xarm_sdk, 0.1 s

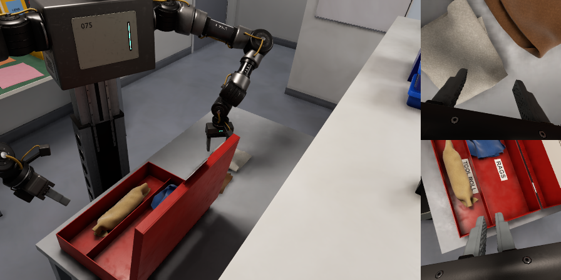R 471 -311 255, 16 54 -83, 92 22 32, 15. L 341 351 67, -1 -1 -100, -44 -90 1, 71. Base. Camera 1167 -391 941, -61 52 -60, 60 79 7
right.set_servo_cartesian([470.8, -310.6, 255.0, 158.5, -27.5, 113.7])
right.set_gripper_position(117)
left.set_servo_cartesian([340.7, 350.5, 66.8, 179.5, 0.1, -26.3])
left.set_gripper_position(549)
base.move(0.0, 0.0, 0.0)

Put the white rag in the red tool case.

right.set_servo_cartesian([470.7, -310.6, 254.8, 158.6, -27.5, 113.7])
left.set_servo_cartesian([337.9, 348.7, 49.8, 181.0, 0.2, -26.3])
base.move(-0.1, 0.0, 0.0)
